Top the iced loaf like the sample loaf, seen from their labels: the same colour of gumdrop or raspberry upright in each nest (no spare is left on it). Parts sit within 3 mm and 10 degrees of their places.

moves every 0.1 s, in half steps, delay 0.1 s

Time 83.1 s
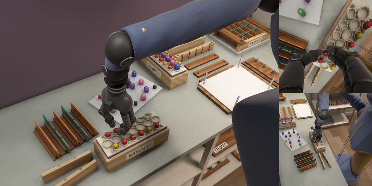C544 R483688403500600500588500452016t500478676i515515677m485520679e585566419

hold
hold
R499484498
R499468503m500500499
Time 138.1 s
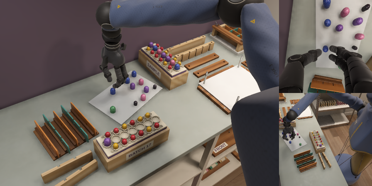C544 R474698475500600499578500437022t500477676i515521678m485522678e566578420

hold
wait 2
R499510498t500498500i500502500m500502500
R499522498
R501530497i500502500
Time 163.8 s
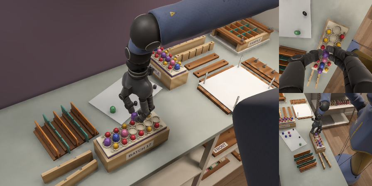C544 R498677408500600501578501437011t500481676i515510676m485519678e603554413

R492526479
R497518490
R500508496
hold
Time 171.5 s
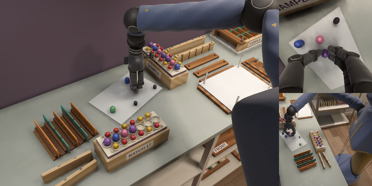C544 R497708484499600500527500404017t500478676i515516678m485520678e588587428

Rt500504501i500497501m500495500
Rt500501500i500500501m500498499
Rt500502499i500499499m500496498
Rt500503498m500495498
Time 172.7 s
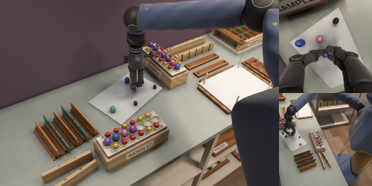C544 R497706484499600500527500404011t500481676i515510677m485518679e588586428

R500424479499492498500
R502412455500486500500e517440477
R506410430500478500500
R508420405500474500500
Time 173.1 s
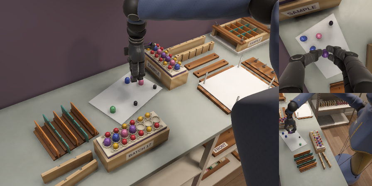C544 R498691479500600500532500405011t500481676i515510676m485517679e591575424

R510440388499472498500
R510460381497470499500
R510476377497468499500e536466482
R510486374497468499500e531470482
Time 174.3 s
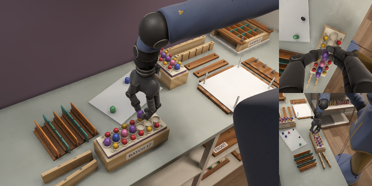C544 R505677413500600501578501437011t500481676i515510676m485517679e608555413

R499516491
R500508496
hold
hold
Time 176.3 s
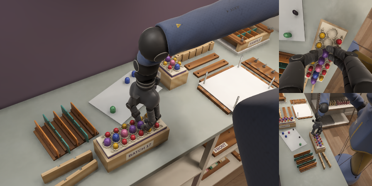C544 R505687409500600500578500437011t500480676i515510676m485518679e607560417

Rt500497500i500503500m500503500
Rt500496499i500504500m500503499
Rt500498500i500508501m500503500
Ri500508501
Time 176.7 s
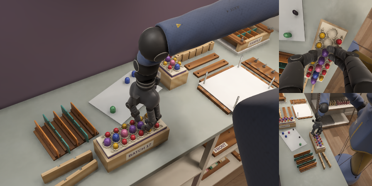C544 R505687409500600500578500437016t500478676i515513676m485520679e607560417

hold
Rm500500499
hold
Ri500501500
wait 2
R499482498
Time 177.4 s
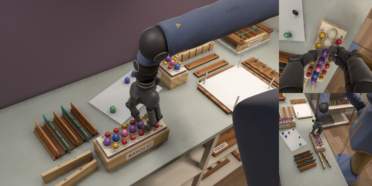C544 R505687409500600500578500437021t500477676i515521678m485521678e607560417

R499464503
R499450522
R498448549e514476485
R501464585e509486492
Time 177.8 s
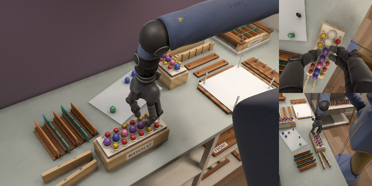C544 R505680411500600500578500437021t500477676i515521678m485521678e609557415

R501482615e501502502
R501496626e493514508
R501500626e485516511
R500500629e476516511
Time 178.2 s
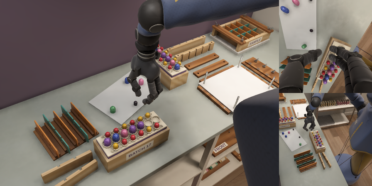C544 R506675434500600499578499437021t500477676i515521678m485521678e609556414

R501504626e469522514
R501514626e462530518
R502522624e456536520
R502532616e453542522
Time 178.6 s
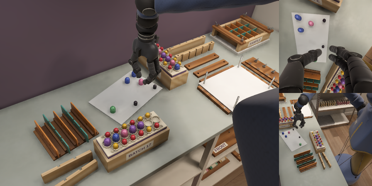C544 R506676460500600499578499437021t500477676i515521678m485521678e602560417

R500544604e451548523
R499552582
R500556560
R500554537
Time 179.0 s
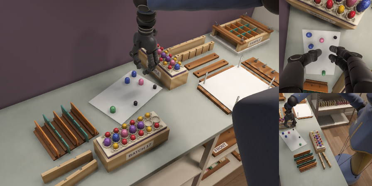C544 R507685485500600499578499437021t500477676i515521678m485521678e593569422

R499546519
R497534506
R496520500
R498508497
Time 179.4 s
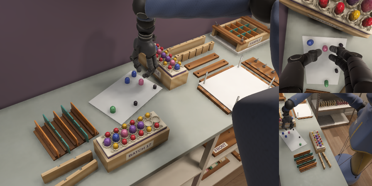C544 R507696493500600499578499437021t500477676i515521678m485521678e590577425

hold
hold
hold
hold
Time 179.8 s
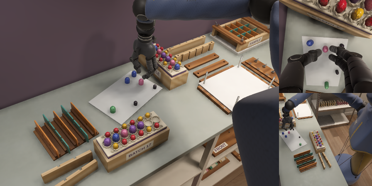C544 R507698493500600500578500437021t500477676i515521678m485521678e590578425

R499510498t500498500i500502500m500502500
R499522498
R499530498
R499530498
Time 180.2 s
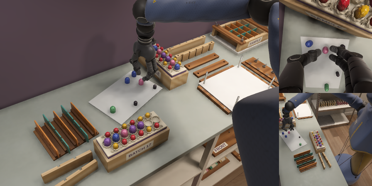C544 R507701493500600500578500437024t500476676i515522678m485523678e590579426

R498526497
R498520497
R498512497
R499506498
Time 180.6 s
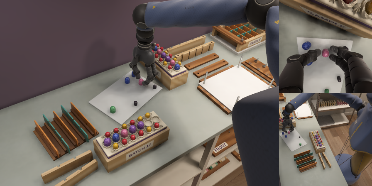C544 R507708493500600500578500437025t500475676i515523678m485523678e590583427

hold
hold
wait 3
Rt500508500i500493500m500492500
R500496496t500501500i500500501m500499500
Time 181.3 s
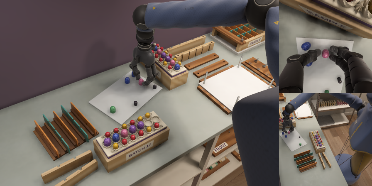C544 R507708493500600500578500437025t500475676i515523678m485523678e590584428

Rt500504499i500497500m500497500
Rt500499500i500495500m500501500
Ri500495500
Ri500495500
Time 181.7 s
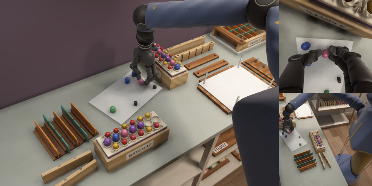C544 R507708493500600500578500437018t500479676i515519678m485520678e590584428

Rt500501500i500500499m500499500
Rt500504499i500498499m500496499
Rt500505500i500498500m500495500
Rt500499500i500501501m500501500
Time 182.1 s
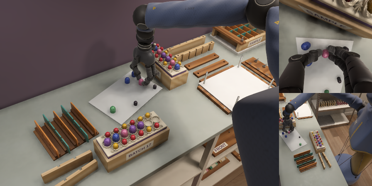C544 R507708493500600500578500437015t500480676i515515677m485520678e590584428

Rt500502499i500501500m500498499
Rt500505498i500498499m500496498
hold
Ri500497499m500495499
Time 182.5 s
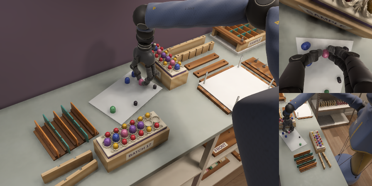C544 R507708493500600500578500437013t500481676i515514677m485520678e590584428

hold
hold
R499494498t500504499i500499500m500494498
R499488498
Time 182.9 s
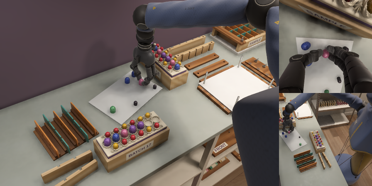C544 R507708493500600500578500437012t500481676i515512677m485520678e590584428

R498474497
R497460495
R498440489
R500422477
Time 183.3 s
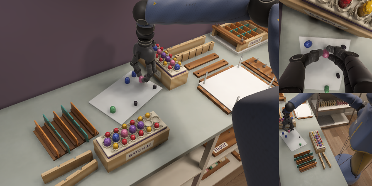C544 R507702492500600500578500437011t500482676i515512677m485520678e591581426

R503410450e520442475
R503412422e532436472
R505424400e543446475
R506442386e547456478
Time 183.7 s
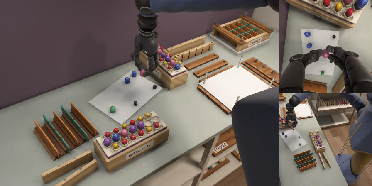C544 R508683479500600501578501437011t500482676i515512677m485520678e597567421

R505462377e547468482
R505476372e545476486
R506486370e541484488
R506492367e536488491
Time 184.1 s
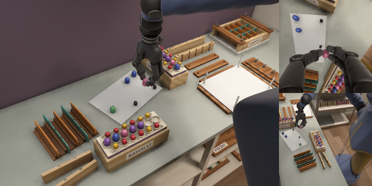C544 R509676456500600502578501437011t500482676i515512677m485520678e609558416

R506496374e527492494
R505500384e520496495
R504506399e513500499
R502510416e508504502
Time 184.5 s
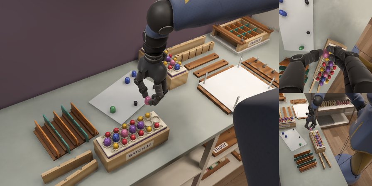C544 R511675429500600502578501437011t500482676i515512677m485520678e615555413

R501520437
R500528456
R498526476
R498518489
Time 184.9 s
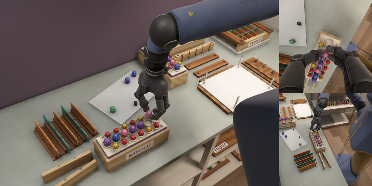C544 R512680415500600501578500437011t500482676i515512677m485520678e616556414

R500508496
hold
hold
hold
hold
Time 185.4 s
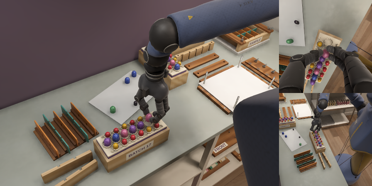C544 R512682414500600500578500437011t500482676i515512677m485520678e615558415

R497506499
R499514498
R498516497
R498512497
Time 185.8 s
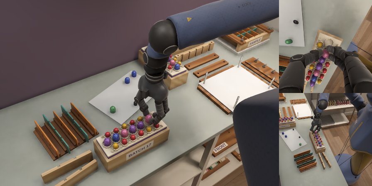C544 R512684414500600500578500437011t500482676i515512677m485520678e615559416

R498508497
R498504497
R499502498
hold
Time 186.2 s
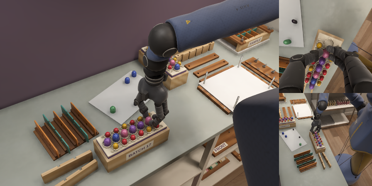C544 R512686414500600500578500437011t500482676i515512677m485520678e614560417

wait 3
Rt500502499m500497499
Rt500499500m500499500
Rt500498500i500502500m500502500
Rt500497500i500503500m500503500
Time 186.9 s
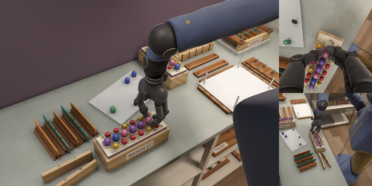C544 R512687414500600500578500437012t500481676i515512677m485520678e615561417

Ri500504500m500503500
Rt500498500i500507501m500501500
Ri500507501
Rt500499500m500499500
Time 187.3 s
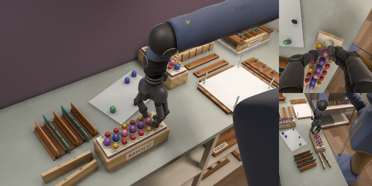C544 R512687414500600500578500437018t500478676i515516677m485523678e615561417

hold
hold
R496480498
R497464502e506480487
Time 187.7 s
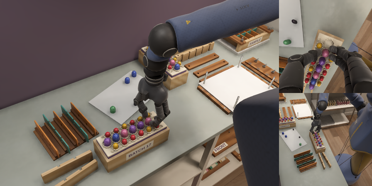C544 R512687414500600500578500437021t500477676i515521678m485522678e615560417

R491450521
R486448547
R475464581
R468484609e465506507
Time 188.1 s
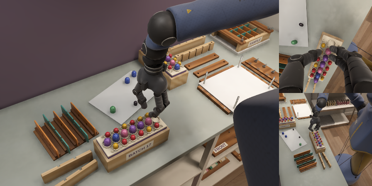C544 R511677420500600500578500437021t500477676i515521678m485522678e615556413

R464496622e452510509
R464498622e447516512
R466502621e441522513
R466506621e434526513
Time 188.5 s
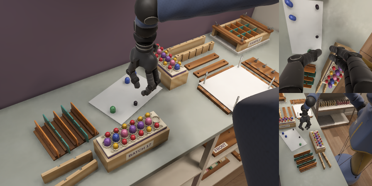C544 R504675442500600499578499437021t500477676i515521678m485522678e605557415

R465514624e426534515
R464520622e419542516
R467534611e420552518
R472544599e425560518
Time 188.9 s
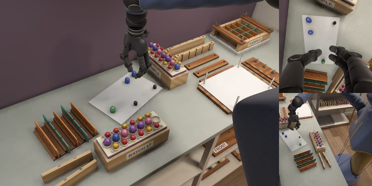C544 R496678473500600498578499437021t500477676i515521678m485522678e588564418

R479552579e436560516
R483556558
R488552535
R492548518
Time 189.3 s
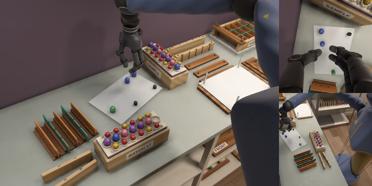C544 R491688490500600498578499437021t500477676i515521678m485522678e574575421

R498534508
R498522501
hold
hold
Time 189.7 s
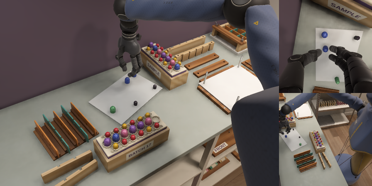C544 R490697495500600499578500437021t500477676i515521678m485522678e572581423

hold
hold
hold
R501512497t500498500i500503500m500502500
R500524496
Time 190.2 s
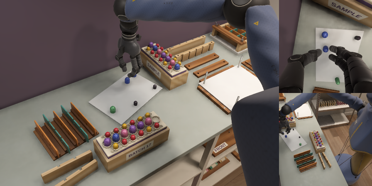C544 R490698495500600500578500437021t500477676i515521678m485522678e572581423

R500530496
R501530497
R499526498
R499520498
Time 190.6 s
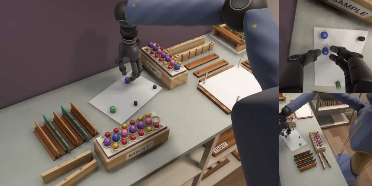C544 R490704495500600500578500437026t500475676i515524678m485523678e573585425

R498512497
R498506497
R499502498
hold
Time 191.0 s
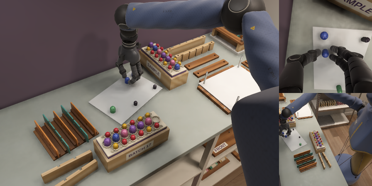C544 R490708495500600500578500437026t500475676i515524678m485524678e573587426

hold
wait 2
Rt500508500i500492500m500491500
Rt500501500i500499500m500498500
R498496497t500504499i500497500m500496499
